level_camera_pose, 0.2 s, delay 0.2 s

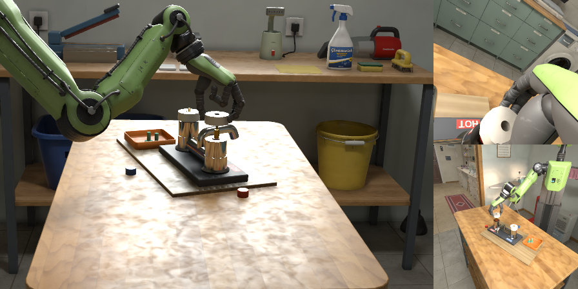R 15 390 1543, 0 100 0, 99 0 -15, 45, tips 15 17 124, 24 77 125, 7 76 125, -10 43 56. Base. Camera 547, 1 28 96, 100 -4 0
R504597636500600500599500485045t500500500i500500500m500500500r500500500 B500500500

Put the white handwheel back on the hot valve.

R504599636499600499599501486030t502522495i499488498m500489497
